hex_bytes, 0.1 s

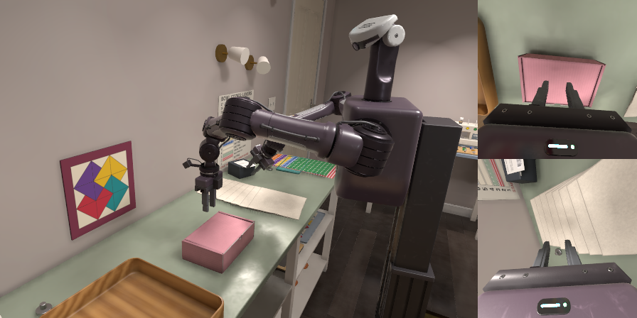R 80 535 1434, -47 79 41, 59 62 -52, 30. L -86 528 1030, 1 100 0, 45 0 89, 35. Base. Camera 1517, 1 32 95, 100 -4 0

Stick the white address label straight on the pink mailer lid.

9087858628A6835811BA9800800800800800800AF9800800800
